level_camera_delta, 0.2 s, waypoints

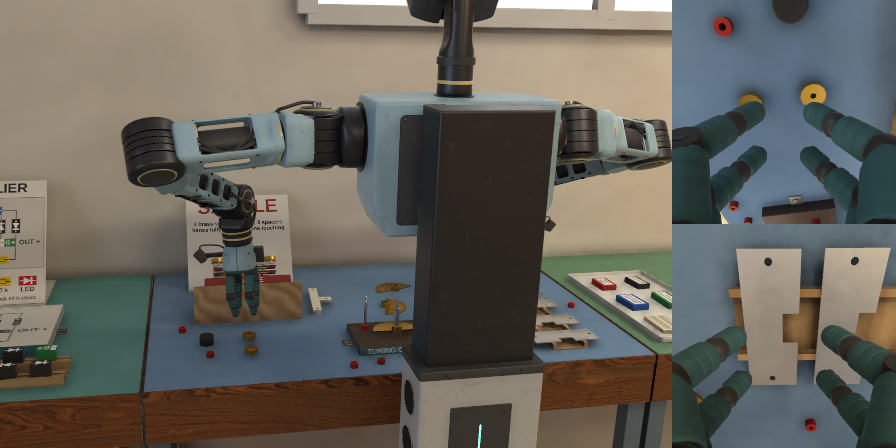R 446 590 1757, 0 100 -1, 20 -1 -98, 50, tips 19 -33 131, 19 33 131, -19 33 131, -19 -33 131. L -174 575 1464, 10 100 0, 2 0 100, 25, tips 19 21 131, 19 -21 131, -19 -21 131, -19 20 131. Base. Camera 666, 0 26 96, 100 -2 0

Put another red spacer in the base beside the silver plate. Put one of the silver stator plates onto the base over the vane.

R499514505500500500501t500500500i500500500m500500500r500500500 L461536451500505501499t500499500i500500500m500500500r500500500 B500500500
